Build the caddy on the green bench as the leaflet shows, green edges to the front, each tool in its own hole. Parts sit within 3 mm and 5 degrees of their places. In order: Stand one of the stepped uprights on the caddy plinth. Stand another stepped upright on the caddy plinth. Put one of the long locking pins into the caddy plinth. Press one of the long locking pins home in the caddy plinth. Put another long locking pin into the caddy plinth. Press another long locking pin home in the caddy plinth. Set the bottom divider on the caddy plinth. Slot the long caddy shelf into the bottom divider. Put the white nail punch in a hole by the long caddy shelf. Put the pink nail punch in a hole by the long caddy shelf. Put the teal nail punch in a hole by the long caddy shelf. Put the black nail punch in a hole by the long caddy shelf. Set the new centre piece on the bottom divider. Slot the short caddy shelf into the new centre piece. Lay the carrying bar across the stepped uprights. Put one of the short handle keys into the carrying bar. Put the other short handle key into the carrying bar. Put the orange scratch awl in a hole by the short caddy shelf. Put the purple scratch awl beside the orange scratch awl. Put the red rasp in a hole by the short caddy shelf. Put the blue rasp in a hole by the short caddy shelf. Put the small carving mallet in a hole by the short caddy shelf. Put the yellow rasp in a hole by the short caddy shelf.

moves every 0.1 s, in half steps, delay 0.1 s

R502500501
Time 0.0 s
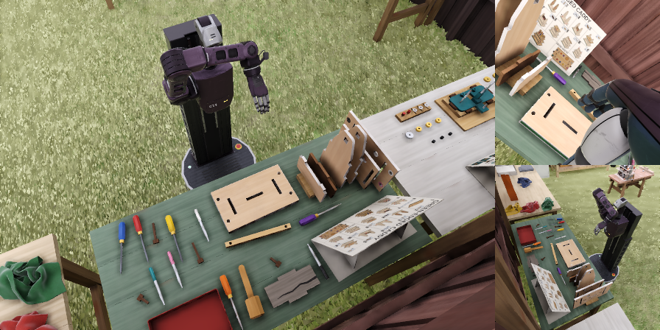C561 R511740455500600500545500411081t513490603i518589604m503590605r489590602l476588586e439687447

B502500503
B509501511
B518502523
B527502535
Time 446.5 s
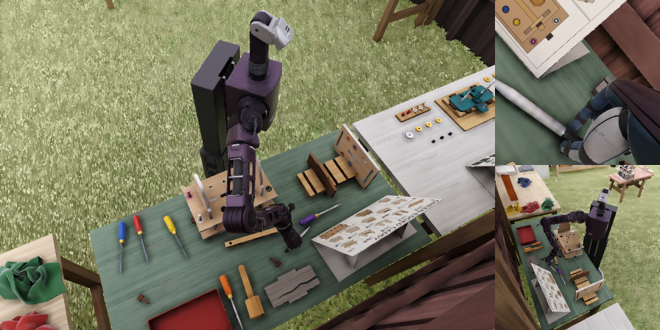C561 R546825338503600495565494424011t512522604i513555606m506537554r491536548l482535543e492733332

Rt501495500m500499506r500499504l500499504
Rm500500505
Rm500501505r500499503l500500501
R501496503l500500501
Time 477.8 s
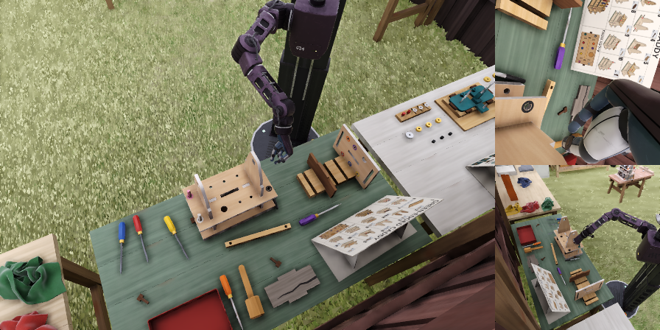C561 R524759400444572459582540459008t513524605i513554605m505536561r492534552l482532547e497699481

R504492533531480500500i499504500l500500501
R504494529527484500500r500500502l500500501
R503494521518488500500
R503496513510494498500r500500502l500500501
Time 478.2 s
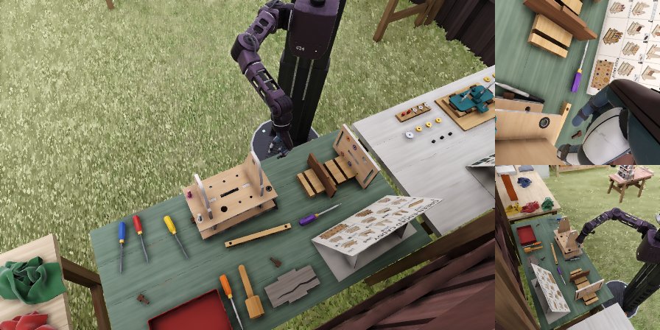C561 R524758406449578466586546477015t513520605i513558605m505536563r492534554l482532549e496699481

R504498506504498500500l500501501
hold
hold
hold
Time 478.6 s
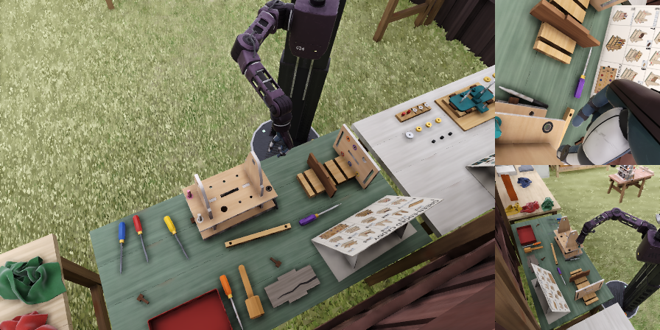C561 R524758406449579467586546478015t513520605i513558605m505536563r492534555l482533550e496699481

R502502501
R502514501e500516500
R502532501e500532500
R504548502e500544500
R504548502e500546500
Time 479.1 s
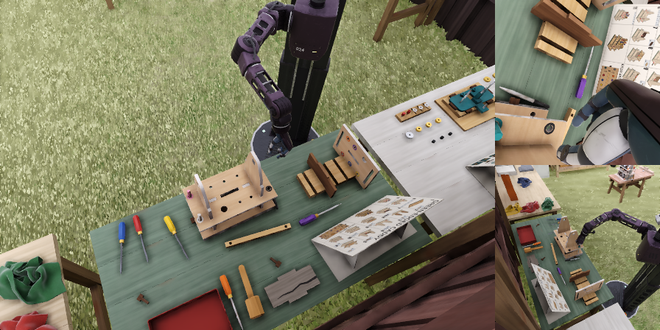C561 R524763406449579467586546478015t513520605i513558605m505536563r492534555l482533550e496704481

R504548502e500546500
R504540502e500542500
R502538501e500540500
R502536501e500538500
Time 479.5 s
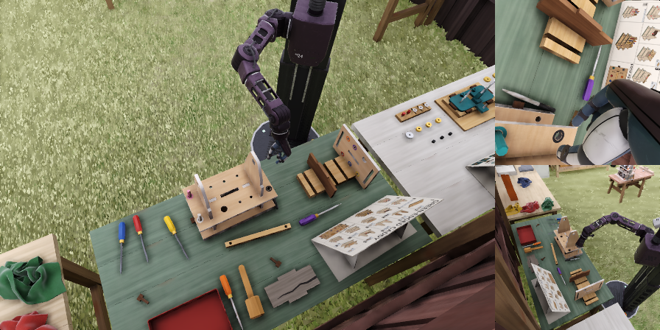C561 R524771406449579467586546478015t513520605i513558605m505536563r492534555l482533550e496713481

R502534501e500536500
R504532502e500534500
R504530502e499534502
R503530504e499534502
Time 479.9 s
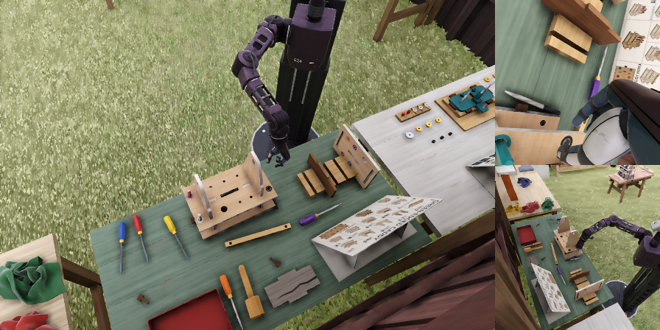C561 R524779406449579467586546478015t513520605i513558605m505536563r492534555l482533550e496720481

R501524503e501530503
R502512501
hold
hold
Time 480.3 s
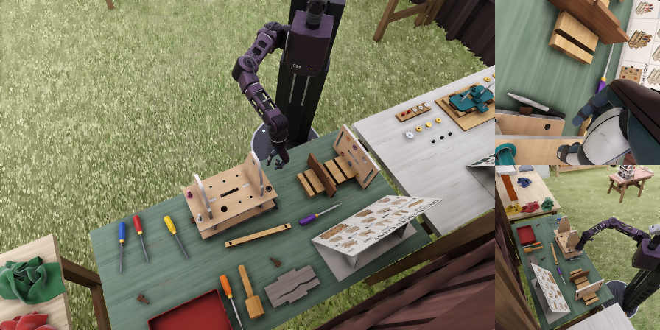C561 R524783406449579467586546478015t513520605i513558605m505536563r492534555l482533550e496724481

hold
hold
R506514496495506497500
R510530489489514495500
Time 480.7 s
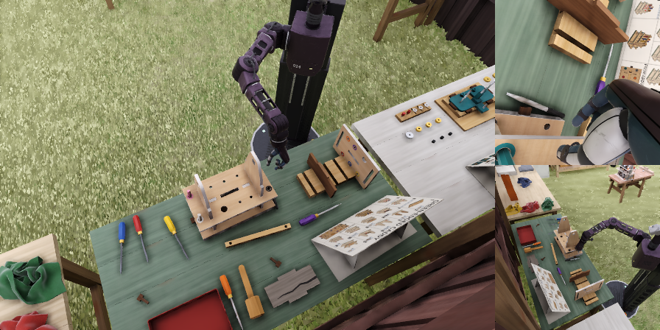C561 R524783406449579467586546478015t513520605i513558605m505536563r492534555l482533550e496724481

R511544483483524494500
R512548481480530490500t500505500i500496500
R513548482479532489500t500506499i501495499m500500499
R513546484481530488500t500505500i500496500m501500500
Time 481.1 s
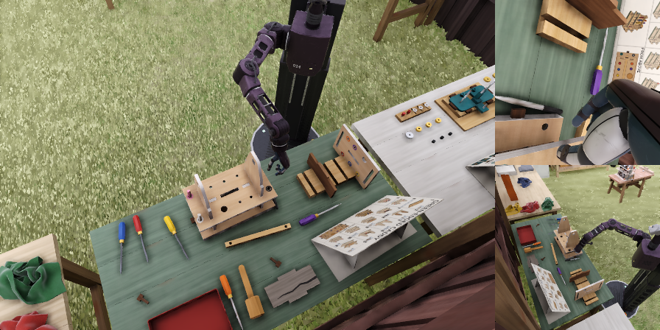C561 R526791402448578467583538458012t513522605i513556605m505536562r492534555l482533550e498728479

R512546486483530489500t500505500i500496500m500501500
R509544487483532489500m500500501e511538492
R507540486481534488500t499505500i500496500e507544495
R506538487482534487500t500505500i501496500
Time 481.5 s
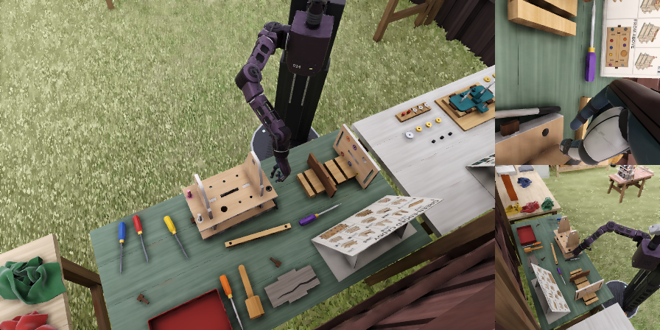C561 R528800399446579469574526437004t513528605i513552605m505537563r492534555l482533550e500735478

R505538489482532487500t500505500i501496500
R504534488484532487500t500505500i500495500
R503532490484532487500t500505500i500496500
R500530491483532489500t500504500i501495500
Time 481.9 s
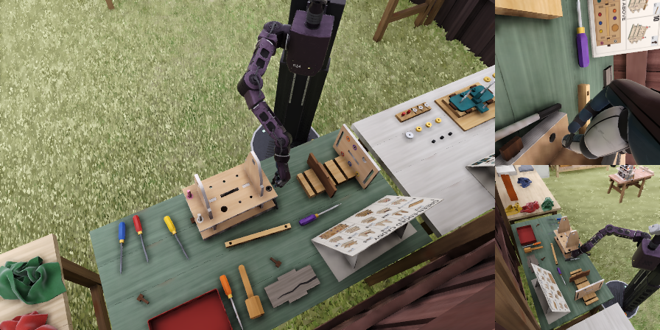C561 R528808397447580472559511420000t513533605i513547606m505536563r492534555l482533550e503744477

R499524493485528490500t500504499i500497499m500500499
R501518494488520492500t501510496i502490496m500500498r500500499l500500499
R501508498493512496500t501511496i502488496m500500497r500500497l500500498
R502502501t501512496i502490496m500500497l501500498
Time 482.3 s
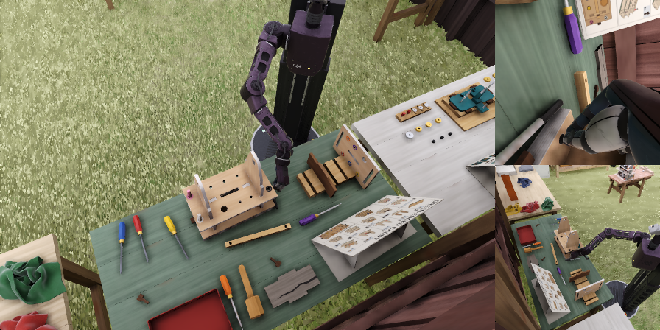C561 R528813395448581474545500410000t512535605i514542605m505537562r492534555l482533549e505749477

Rt500505499i500497499
Rt502515495i502487495m500500498r500501499l500501498
Rt502516494i502484494m500500497r500500498l500500498
Rt501512496i502488496r500500498l500500498
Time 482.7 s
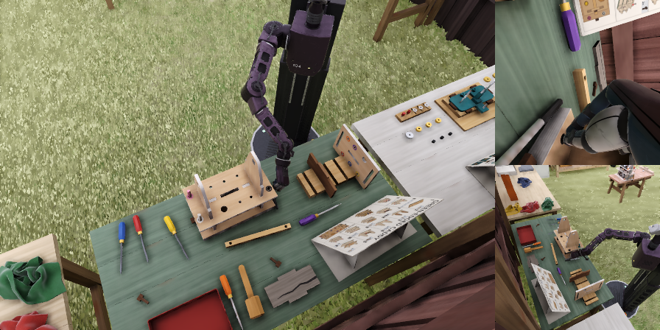C561 R528813395447581474543500410000t512536605i514543606m505537558r492534552l482533547e505749477

Rt502510497i502491497r500501498l500501499
hold
Rt502506498i501495498m500500501r500500501l500500501
R502500501m500500502r500499502l500499502
R498514499t501505498i499496499m500500503r500499503
R492532498t501503499i499500500m500500503r500500503l500500502
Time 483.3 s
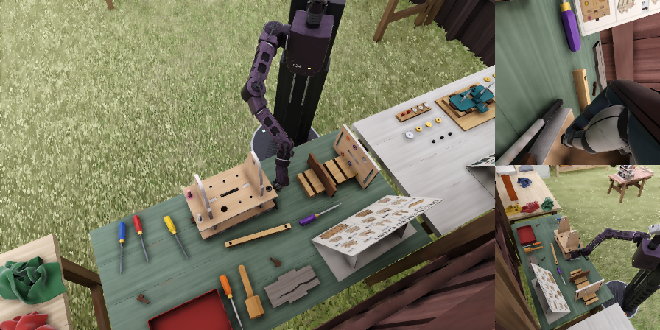C561 R527815395447581474543500410000t511534605i514542605m505536559r492534552l482533547e505750477

R488544496500498500500m500500503l500500502e514522498
R488544496t502511496i501492497e513526500
R495530497t502515495i502488495m500500498r500500499l501500499
Rt502513496i502490496r500500498
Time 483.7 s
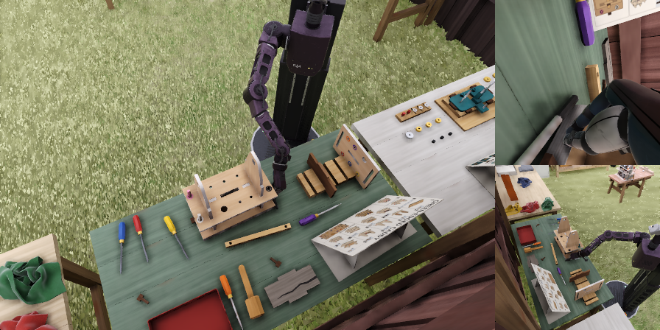C561 R525822394447581474544500410000t511534605i514541605m505536561r492534554l482533549e507755477

Rt501503499i500501500
Rt502503499m500500501r500500501l500500501
R499500502t503515494i502486494m500500501r499500500l499500500
Rt503519492i503481492m500500498r499500498l500500498
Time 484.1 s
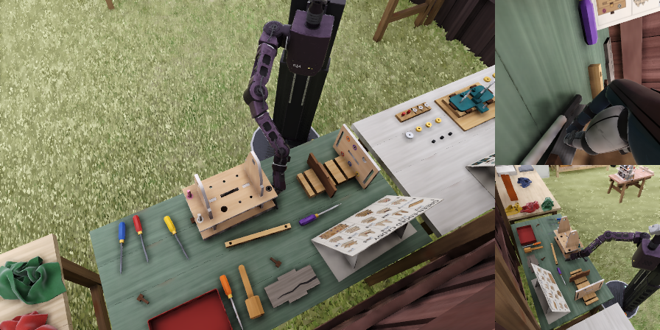C561 R525822394447581474544500410000t511536604i516543605m505536559r492534553l482533548e507755478

R500502500
R500506500r500500498l501501498
R498508499t504511496i501489495m500500497r500500498l501501498
R496512498t504508498i500493497m500501498r500501498l500501499
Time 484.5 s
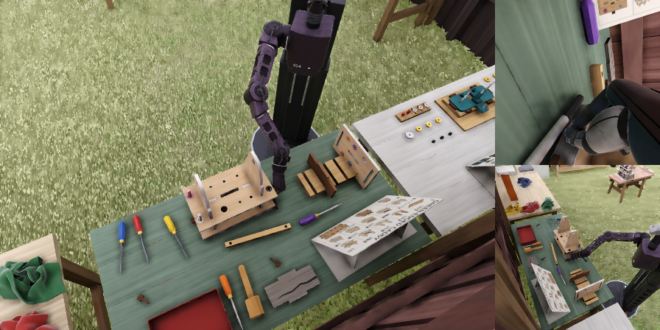C561 R525823394448581474544500410000t509537604i515541605m505536556r491534550l482534545e508756478

R500498500t505510497i501490496m500501499r500501499
Rt504517493i502483492m500501499r500501499
Rt504513495i502487494l500500499
Rt503509497i500491497m500499500
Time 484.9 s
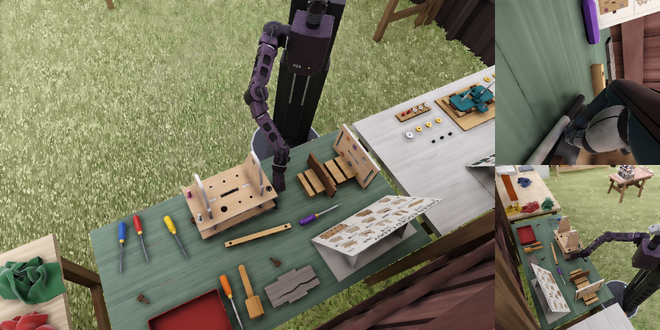C561 R525824394448581474544500410000t510537604i517541605m505538554r492535549l482534544e508756478

Rt504514495i500488495m500500501l501500500
Rt504513495m500500499
Rt503500500i499500500m500500501r500500501l500500501
Rm500499504r500499503l500499503
Rm500499505r500499504l500499504
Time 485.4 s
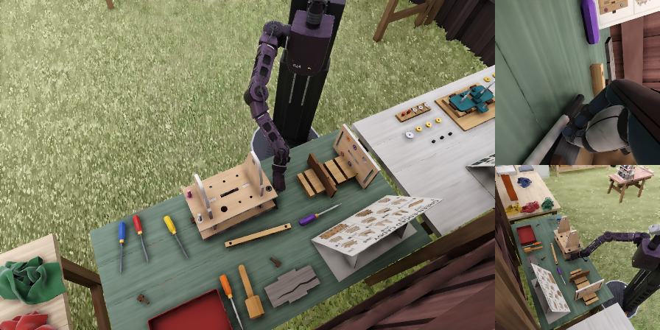C561 R525823394448581474544500410000t510537604i517542605m505537555r492535549l482534545e508756478

Rt503513495i500487494m500500502r500499502l500499502
Rt504514495i502486494m500501499r500500499l500500499
Rt503516494i502484493m500500497r500500498
Rt504518493i503483493
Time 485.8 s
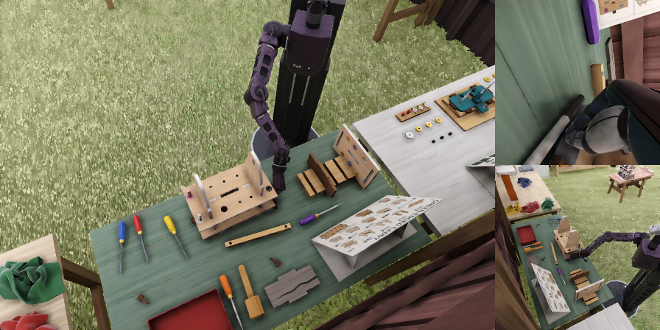C561 R525823394448581474544500410000t510536604i514542605m505537557r492534551l482533546e508756478

Rt505515494i503486494m500500499
R497496501t504506498i500496498m500500503r500500502l501500501
Rt505496500i499507501m500500505l501499502
Rt504494501i499508501m500500505l501499503
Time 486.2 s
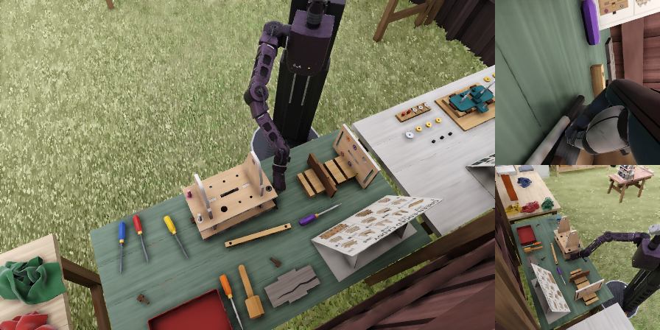C561 R525823394448581474544500410000t509536604i514543605m505536559r492534552l482533547e508756478

Rr500500502
Rm500500502
Rt501497500r500500502l500500501
R502500501t500498500
R500500500
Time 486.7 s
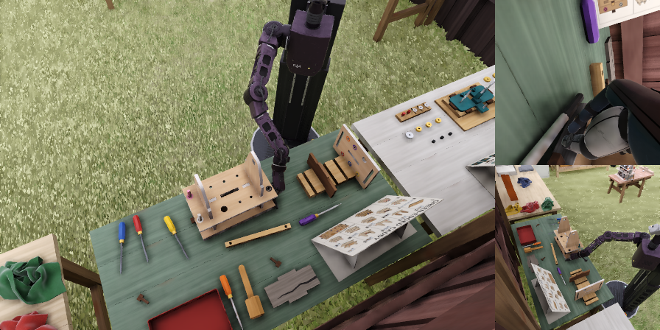C561 R525823394447581474544500410000t513531605i513548606m505536562r492534554l482532549e507756478

R497500501502502501500r500500501
R496502500
R497508501t499500500
R497512501
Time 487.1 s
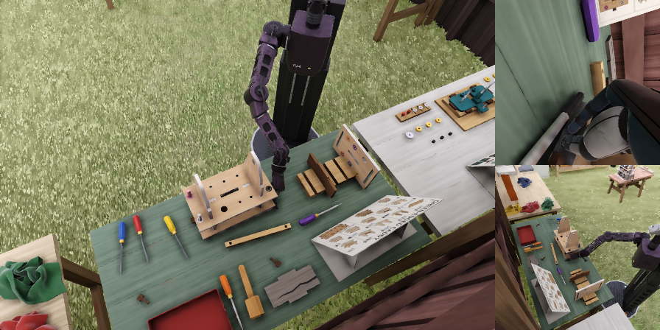C561 R525824394447581475543501410000t514531605i513548606m505536562r492534555l482532550e508756478

R497512501
R497508501t498499500
R500496500
R500494500
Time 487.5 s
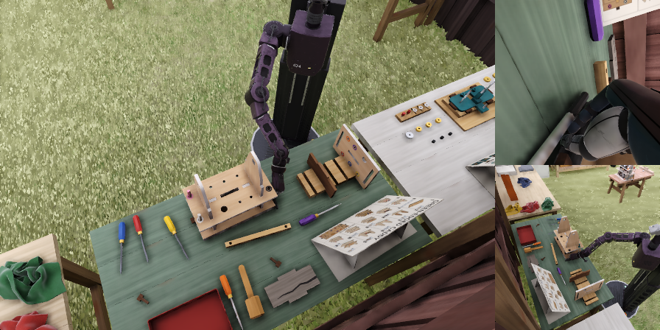C561 R524825394447581475543501410000t514531604i514548606m505536562r492534555l482532550e509757478

Rt497499500
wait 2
Ri499501500
R499500502t496499500
R500502504497498501500
R502504505
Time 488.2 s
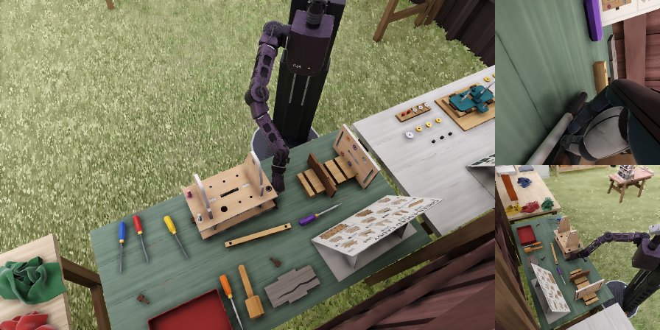C561 R525825394447581475543500410000t513531604i513548605m505537563r492534555l482532550e508757478

R504504504
R506504505t497498500
R509504504
R509504504i500499500
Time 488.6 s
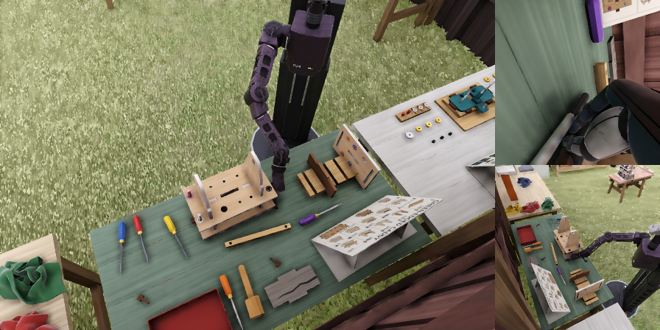C561 R525825395447581474544500410000t510530604i513549606m505537563r492534555l482532550e508757478

Rt501500501
Rt503501500
hold
hold
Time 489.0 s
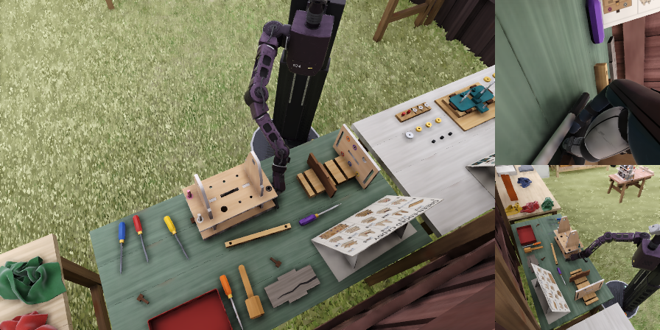C561 R525826395447581474544499410000t512530605i513548606m505537563r492534555l482532550e508758478

R516502508
R527502513
R532502516
R535502515i500500499
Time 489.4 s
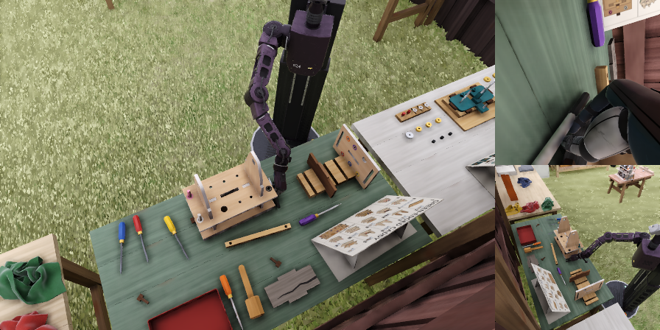C561 R528826396447581474544499410000t512531604i513548606m505537563r492534555l482532550e509758478

R533502514
R535502515
R532502516
R532500516t500499500i500501500
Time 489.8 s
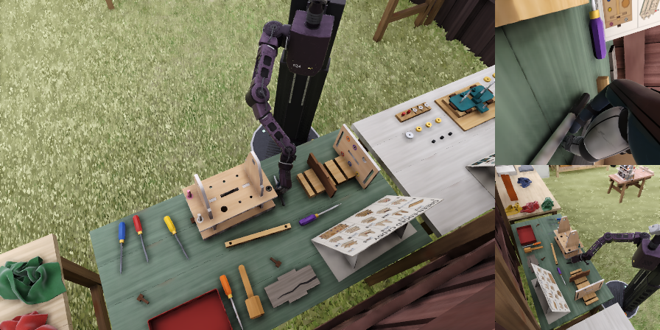C561 R534826399447581474544500410000t513531604i513548605m505537563r492534555l482532550e510758478

R530496515i500502501
R528490512t500494500i499507501
R519468503i499508500
R512446495t500494500i499508500e498462490
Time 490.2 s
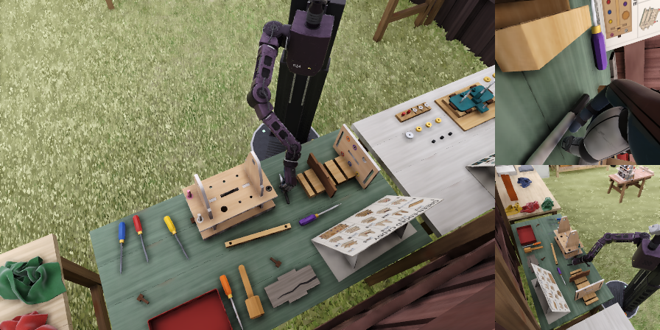C561 R539824401447581474544500410004t512528604i513552605m505537563r492534555l482532550e511757477

R504438493t500494500i500506500
R501446494i500503500
R500466496
R501484498
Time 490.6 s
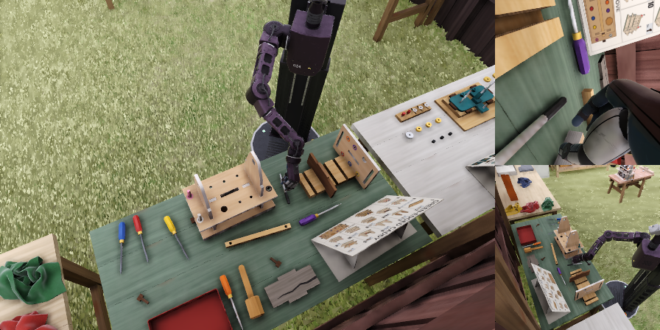C561 R540814399447581474544500410014t512521604i513559605m505537563r492534555l482532550e510750476

hold
hold
hold
R501496503
R502488501e503488499
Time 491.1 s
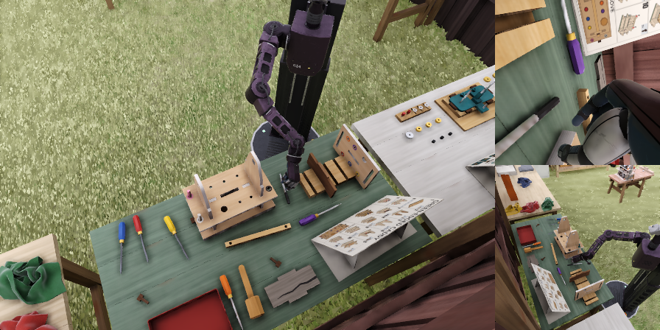C561 R540812399447581474544500410014t512521604i513559605m505537563r492534555l482532550e509749476

R502476501e503474499
R502462501e503462499
R501450503e500454500
R501438503e498444499
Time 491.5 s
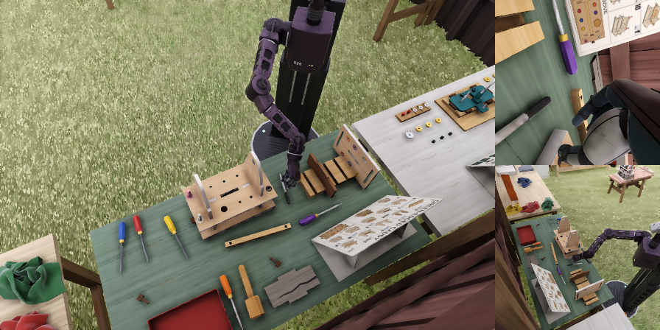C561 R540804399447581474544500410014t512521604i513559605m505537563r492534555l482532550e509742476

R501442503e498446499
R502446501e500450500
R502452501e500452500
R502454501e503456499
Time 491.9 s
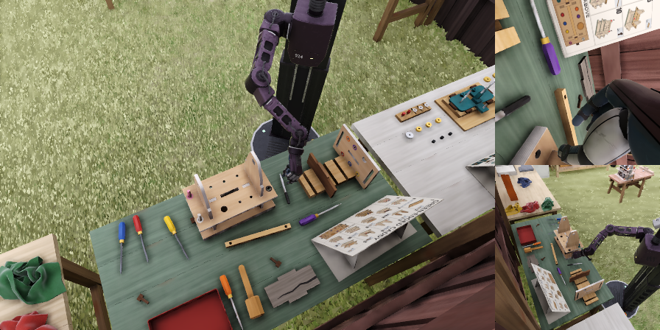C561 R540795399447581474544500410014t512521604i513559605m505537563r492534555l482532550e509732476

R504454502e502454501
R504450502e500452500
R502454501e500456500
R501458503e500460500
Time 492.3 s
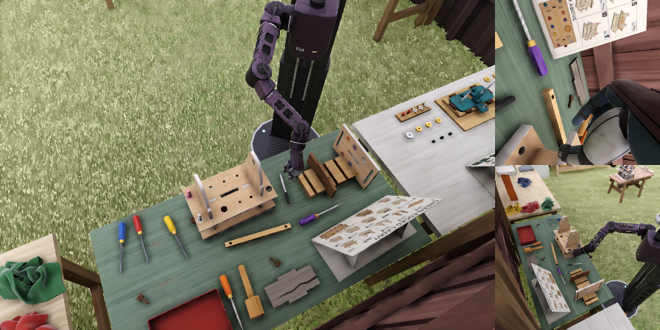C561 R540785399447581474544500410014t512521604i513559605m505537563r492534555l482532550e509723476

R501456503e500456500
R502454501e500454500
R502458501e502458501
R504462502e502462501
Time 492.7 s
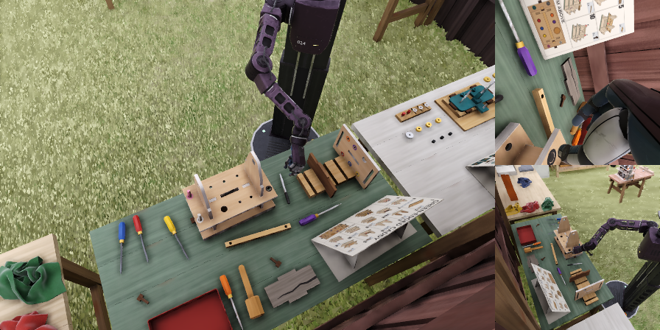C561 R540777399447581474544500410014t512521604i513559605m505537563r492534555l482532550e509714476

R504470502e504466500
R502482501
hold
R501498503
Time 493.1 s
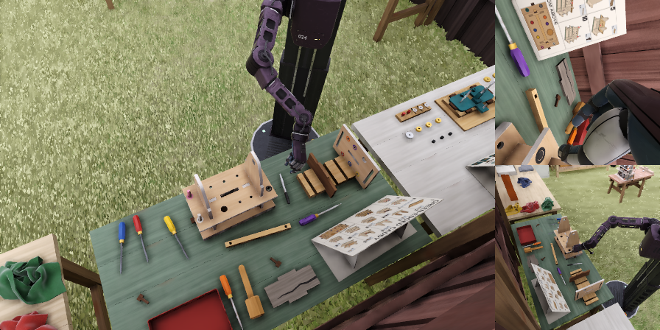C561 R540773399447581474544500410014t512521604i513559605m505537563r492534555l482532550e510710476

hold
hold
hold
B501499503
B503496511
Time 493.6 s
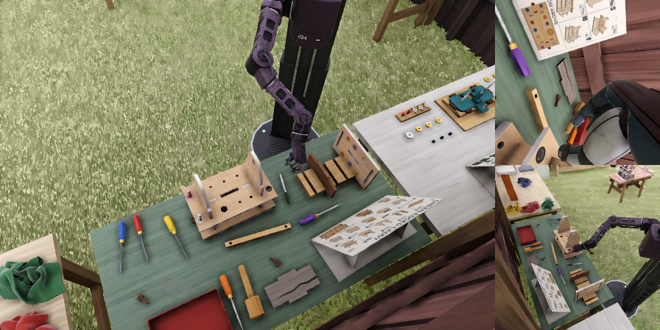C561 R540773399447581474544500410014t512521604i513559605m505537563r492534555l482532550e509709476

B506492521
B510488532
B513484542
B516481551
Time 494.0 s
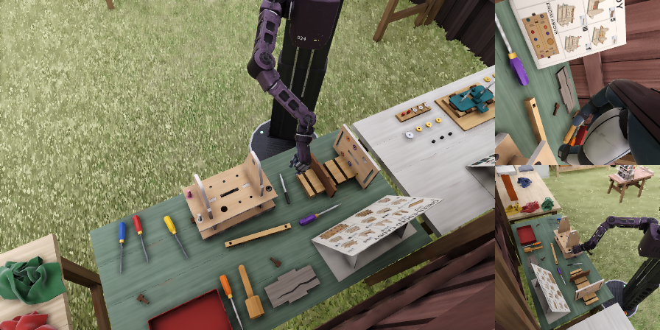C561 R549773394450581469552500415014t512521604i513559605m505537563r492534555l482532550e511710468

B518478558
B521475566
B522474571
B524473575
